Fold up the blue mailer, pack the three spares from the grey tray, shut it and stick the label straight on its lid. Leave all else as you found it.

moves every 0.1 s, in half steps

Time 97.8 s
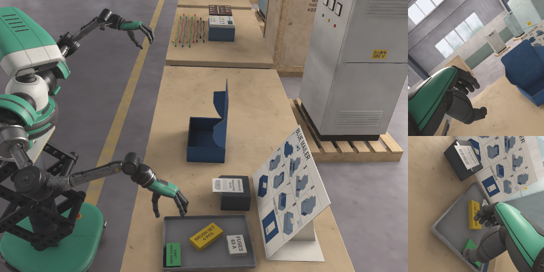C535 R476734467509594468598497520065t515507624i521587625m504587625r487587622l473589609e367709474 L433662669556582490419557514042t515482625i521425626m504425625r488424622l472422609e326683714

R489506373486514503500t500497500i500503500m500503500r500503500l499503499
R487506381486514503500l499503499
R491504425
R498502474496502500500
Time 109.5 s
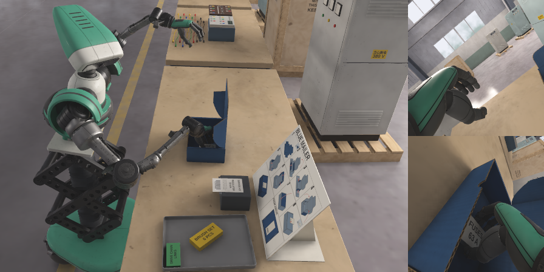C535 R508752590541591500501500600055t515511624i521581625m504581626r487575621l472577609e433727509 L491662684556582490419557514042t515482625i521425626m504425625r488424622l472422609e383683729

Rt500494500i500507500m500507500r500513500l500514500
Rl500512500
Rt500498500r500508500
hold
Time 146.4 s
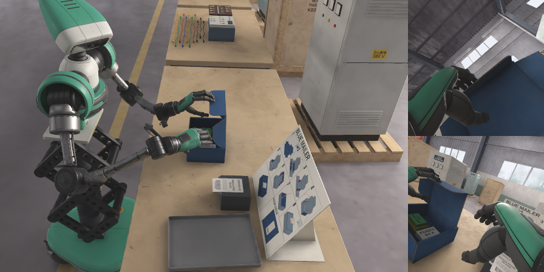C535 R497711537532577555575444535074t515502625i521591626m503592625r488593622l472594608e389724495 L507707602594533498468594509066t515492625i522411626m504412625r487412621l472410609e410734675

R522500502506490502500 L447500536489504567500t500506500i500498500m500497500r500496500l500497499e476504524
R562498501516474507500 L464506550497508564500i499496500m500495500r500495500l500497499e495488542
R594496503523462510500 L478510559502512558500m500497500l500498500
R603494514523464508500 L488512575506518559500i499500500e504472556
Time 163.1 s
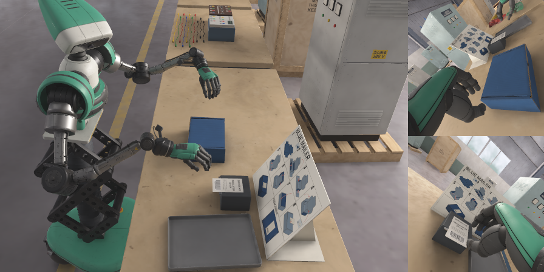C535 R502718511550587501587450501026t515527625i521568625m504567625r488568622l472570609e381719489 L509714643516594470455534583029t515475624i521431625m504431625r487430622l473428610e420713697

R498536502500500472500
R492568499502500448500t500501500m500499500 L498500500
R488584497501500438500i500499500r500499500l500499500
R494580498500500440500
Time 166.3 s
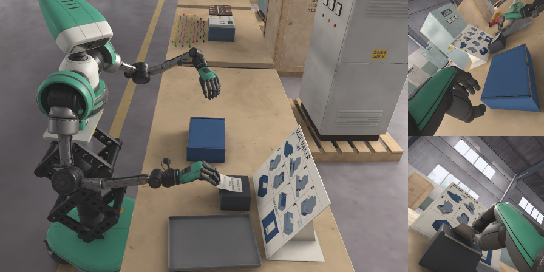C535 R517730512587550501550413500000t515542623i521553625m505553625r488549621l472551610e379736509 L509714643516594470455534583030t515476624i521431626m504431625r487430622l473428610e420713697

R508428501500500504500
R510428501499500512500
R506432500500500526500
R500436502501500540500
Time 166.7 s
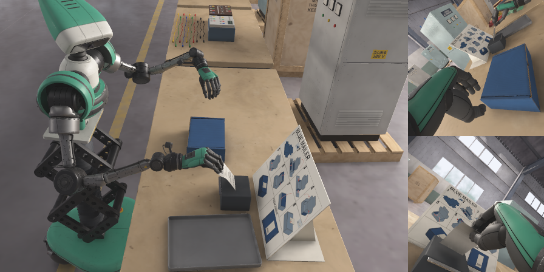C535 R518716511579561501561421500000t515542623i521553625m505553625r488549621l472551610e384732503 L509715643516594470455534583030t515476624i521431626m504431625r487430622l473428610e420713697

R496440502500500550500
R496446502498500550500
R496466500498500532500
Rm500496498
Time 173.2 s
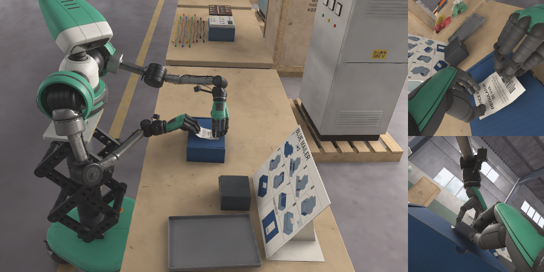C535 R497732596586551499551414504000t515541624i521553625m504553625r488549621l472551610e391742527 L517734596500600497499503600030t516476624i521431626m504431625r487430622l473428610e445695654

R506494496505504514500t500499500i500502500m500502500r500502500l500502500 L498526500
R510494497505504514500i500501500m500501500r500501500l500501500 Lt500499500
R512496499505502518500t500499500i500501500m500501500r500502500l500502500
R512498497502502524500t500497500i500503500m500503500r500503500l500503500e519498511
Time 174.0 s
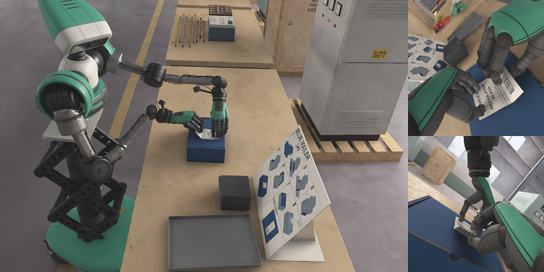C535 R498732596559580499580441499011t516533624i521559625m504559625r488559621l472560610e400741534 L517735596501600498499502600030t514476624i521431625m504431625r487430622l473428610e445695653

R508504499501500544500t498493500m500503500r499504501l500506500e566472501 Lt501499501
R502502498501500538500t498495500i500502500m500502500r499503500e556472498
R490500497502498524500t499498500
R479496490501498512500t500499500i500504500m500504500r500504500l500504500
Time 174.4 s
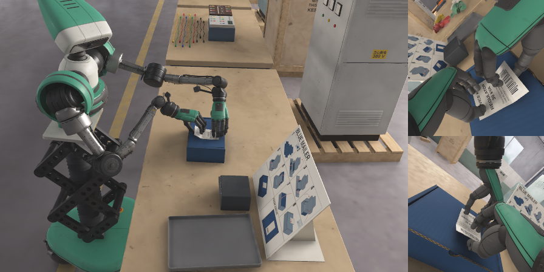C535 R497733596537593500593463499022t514526624i521563625m504563625r487564621l472566610e410736534 L517734596501600498499502600031t515476625i521431625m504431625r487430622l473428610e445695653

R474488468500494502500t501501500 Lt501498500
R474480444500490498500t501499500i500505500m500505500r500504500l500504500
R484478419500488496500r500503500l500503500e468492419
R497478406500486496500t500498500i500503500m500503500r500503500l500503500e467482407
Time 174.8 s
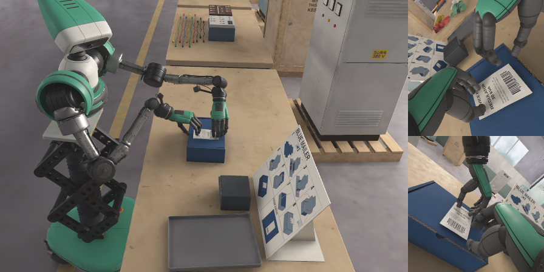C535 R492730587536593502593463504026t515526624i521567625m504567625r487567622l472569610e405736523 L517734596501600498499502600030t515476624i521431626m504431625r487430622l473428610e445695653

R508482394498486496500t500497500i500503500m500503500r500503500l500503500
R514484391498486496500t500497500i500503500m500503500r500503500l500503500
R516484389500486498500t500496500i500503500m500503500r500504500l500503500
R516484397500488498500
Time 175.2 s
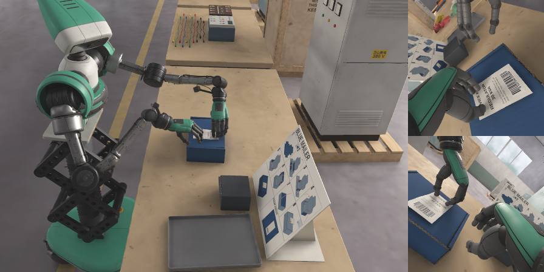C535 R493726565539592505591460513032t515523624i521571625m504571625r487571622l473573610e396729504 L517734596501600498499502600030t515476624i521431626m504431625r487430622l473428610e445695653

R511490435500492498500
hold
Lt502497500
hold
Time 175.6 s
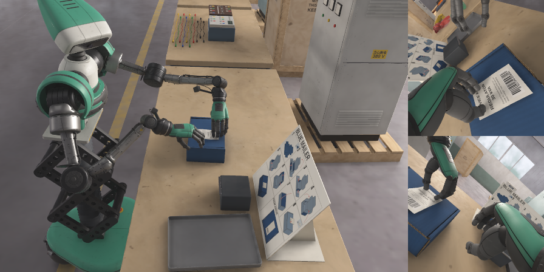C535 R494724554540591508590459517036t515521624i521572625m504572625r487573622l473575610e392725498 L517734596501600498499502600030t515476624i521431626m504431625r487430622l473428610e445695653

hold
R504502498
R506504498
R508504499
R508504499
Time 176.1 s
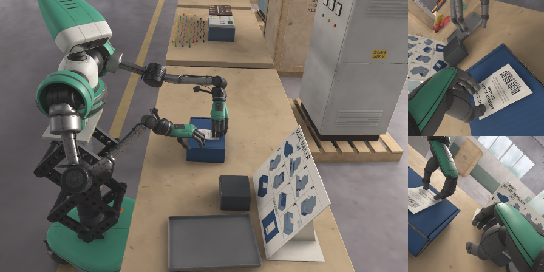C535 R495724554540591508590459517036t515521624i521572625m504572625r487573622l473575610e393725498 L517735596501600498499502600030t515476624i521431625m504431625r487430622l473428610e445695653

hold
hold
L500522500
L500506502
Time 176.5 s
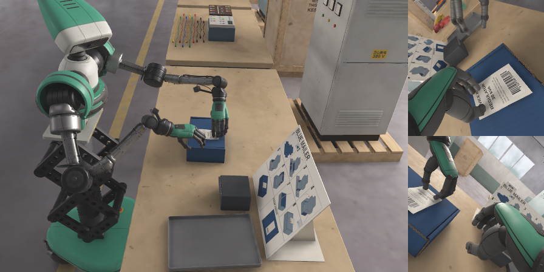C535 R495724553540591508590459517036t515521624i521572625m504572625r487573622l473575610e393725498 L517734596501600498499502600030t515476624i521431626m504431625r487430622l473428610e445695653

L496490502
L466486502
R498498500 L432490503t500501500
L437510505t499502500
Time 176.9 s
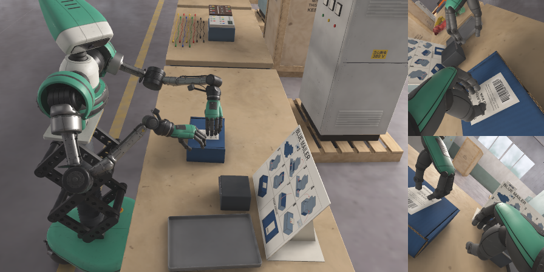C535 R496724553540591508590460517036t515521624i521572625m504572625r487573622l473575610e393725498 L508733596501600497499503600028t516474624i521431626m504431625r487430622l473428610e442702660

L470524504
L494524502t499501500
L502514500
L502502500
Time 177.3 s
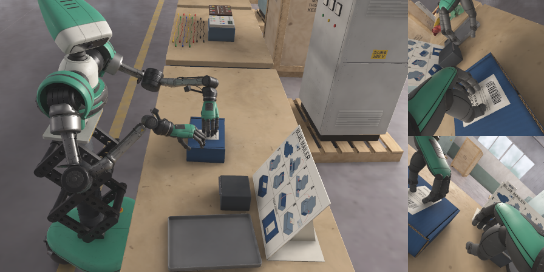C535 R495724553540591508590459517036t515521624i521572625m504572625r487573622l473575610e393725498 L507735596501600497499503600029t516475624i521431626m504431625r487430622l473428610e440706662

L498488500
L470484502t499501500
L436488503
L440510504
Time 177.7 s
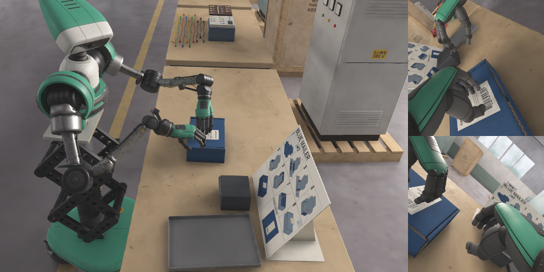C535 R496724553540591508590460517036t515521624i521572625m504572625r487573622l473575610e393725498 L498733596501600497499503600030t515476624i521431626m504431625r487430622l473428610e438710666

L472524502
L496524500
hold
L502498500t500499500e504494506
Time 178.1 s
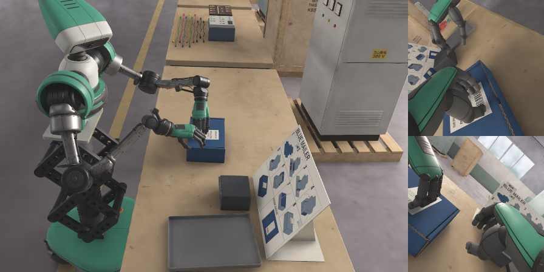C535 R495724553540591508590459517036t515521624i521572625m504572625r487573622l473575610e393725498 L497735596501600497499503600031t515476624i521431626m504431625r487430622l473428610e435712668

L500478500
L502460500
L500454500
L498470500
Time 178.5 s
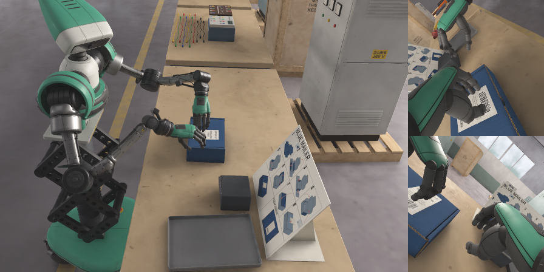C535 R496724553540591508590460517036t515521624i521572625m504572625r487573622l473575610e393726498 L497728596500600497499503600030t515476624i521431626m504431625r487430622l473428610e437709669

hold
L500498500
hold
Rt500498500i500502500m500502500r500501500l500502500 L500498502t500502500i500498500m500498500r500499500l500499500
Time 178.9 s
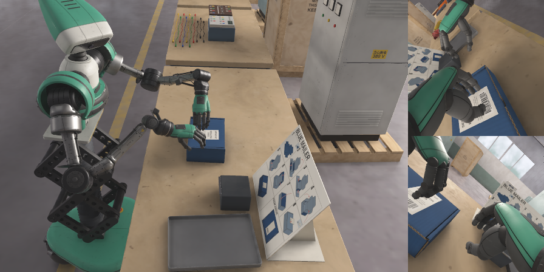C535 R496724553540591508590460517036t515521624i521572625m504572625r487574622l473575610e393726498 L497727596500600497499503600030t515476624i521431625m504431625r487430622l473428610e438709669

R492486493t500495500i500506500m500506500r500505500l500506500 L500480532494492500500t500506500i500494500m500494500r500495500l500495500
R483472483500500502500t500498500i500502500m500502500r500501500l500502500 L499458568488482499500t500502500i500498500m500498500r500499500l500499500
R477462480500500504500t500494500i500506500m500506500r500506500l500506500 L495446592486476499500t500506500i500494500m500494500r500494500l500494500
R476460478498500506500t500498500i500501500m500501500r500502500l500501500 L491446598488474499500t500501500i500499500m500499500r500499500l500499500
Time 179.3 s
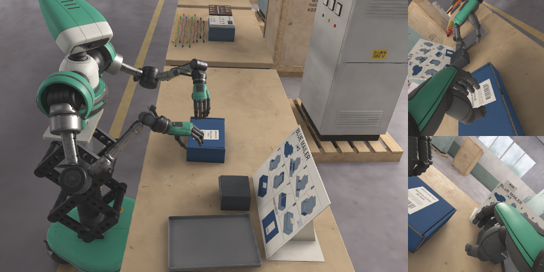C535 R492718550538592507591461517046t515516624i521577625m504577625r487578622l473580610e392723495 L496718611502599489486511598040t515480624i521426626m504426625r487426622l473423610e434710678

R478460476t500493500i500507500m500507500r500507500l500506500 L489452597488472497500t500507500i500493500m500493500r500493500l500493500
R480462474500498504500t500499500i500501500m500501500r500501500l500505500 L485458597488468497500t500501500i500499500m500499500r500499500l500499500
R480464472500496506500t501494500i500506500m500506500r500506500l500506499 L481462599488464497500t500506500i500494500m500494500r500494500l500494500
R480464472498494506500t501499500i500501500m500501500r500501500l500502500 L479464601490462495500t500501500i500499500m500499500r500499500l500497500
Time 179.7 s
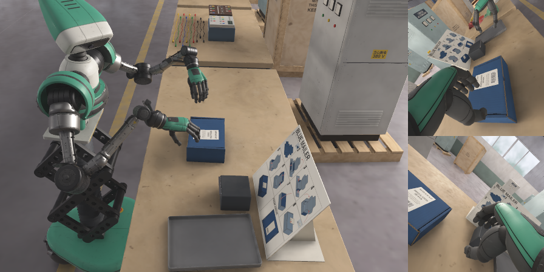C535 R488711545535593507591464519053t515513624i521581625m504581625r487581622l472586610e391718490 L493710629508598482466520592046t515484624i521422626m504422625r487422622l473420610e423713694

R480464472498494506500t500494500i500506500m500506500r500506500l500504499e494470475 L478466603490462495500t500507500i500494500m500494500r500493500l500494499
R480464472500496506500t500499500i500501500m500501500r500501500l500501500 L479468601490462497500t500501500i500499500m500499500r500499500l500496500
R480464470500496506500t500494500i500506500m500506500r500506500l501502500 L479468601490462497500t500506500i500494500m500494500r500494500l500495500
R482466473498496506500t500490500i500510500m500510500r500510500l500505499 L477468597490462495500t500510500i500490500m500490500r500491500l500493499
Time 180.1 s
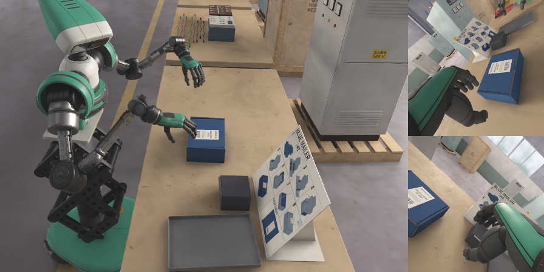C535 R484704539531595508592468522061t515509624i521585625m504585625r487586622l473588609e390713486 L489703650517596478442528577055t515488624i521418626m504418625r487418622l473412609e408713708

R487476481498496504500t500489500i500511500m500511500r500511500l500507498 L483478565494474498500t500514500i500486500m500486500r500486500l499491497
Rl499507497 L494490528498490500500
hold
Ll500498499
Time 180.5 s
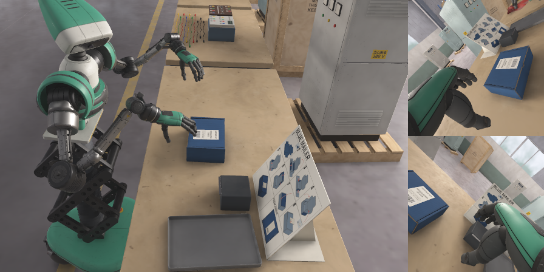C535 R482701536530595508592469524082t515498624i521596625m504596625r487596622l472596606e390711485 L487700659521595477434531569082t515501624i521405626m504405625r487404622l472404607e401713712

Rl500501500
R498498500
hold
hold
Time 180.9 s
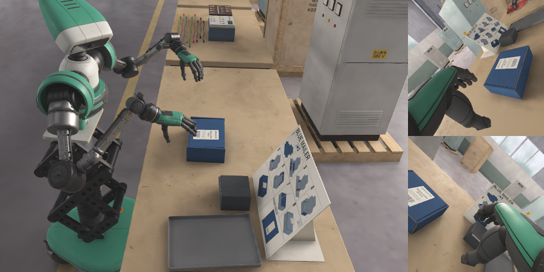C535 R482701536530595508592469524083t515498624i521596625m504596625r487596622l472597606e390711485 L487700659521595478434531569083t515502624i521404626m504404625r487404622l473405607e401712712

hold
hold
R500500500
hold
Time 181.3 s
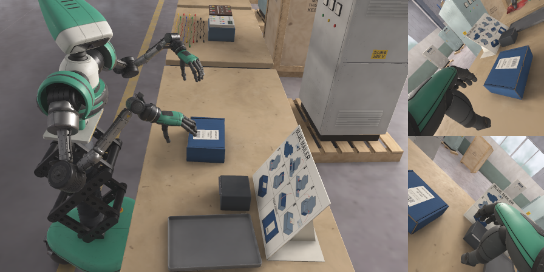C535 R482701536530595508592469524083t515498624i521596625m504596625r487596622l472597606e390711485 L487700659521595478434531569083t515502624i521404626m504404625r487404622l473405607e401712712

hold
hold
hold
hold
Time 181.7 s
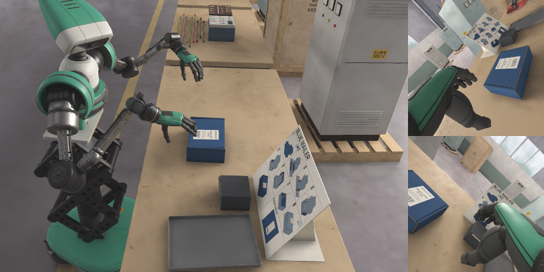C535 R482701536530595508592469524083t515498624i521596625m504596625r487596622l472597606e390711485 L487700659521595478434531569083t515502624i521404626m504404625r487404622l473405607e401712712

done
